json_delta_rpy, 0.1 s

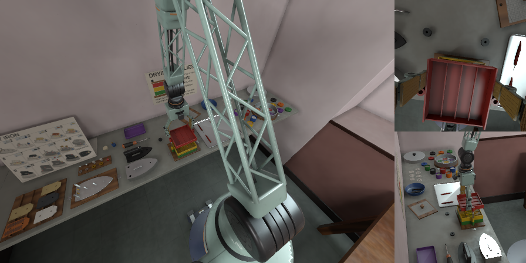R 633 -3 152, 0 0 -100, 0 -100 0, 147. Base. Head -28 49. Camera 49 174 838, 58 -31 -75, -47 -88 0

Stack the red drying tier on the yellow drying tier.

{"arm": {"position": {"x": -0.1, "y": 0.0, "z": -2.1}, "grip": 0.79}}
